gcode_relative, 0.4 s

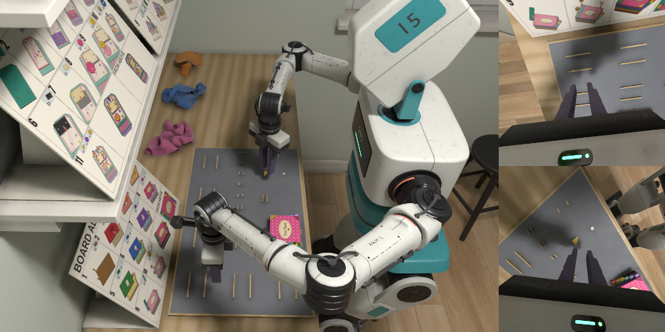R 374 -148 873, 0 0 -100, -71 70 0, 23. L 507 246 884, 0 0 -100, 1 -100 0, 27. Base. Camera 417 828 1863, 1 -70 -71, -100 -2 1

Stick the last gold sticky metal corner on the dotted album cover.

T1 G91 G1 X3.0 Y-27.3 Z-5.5
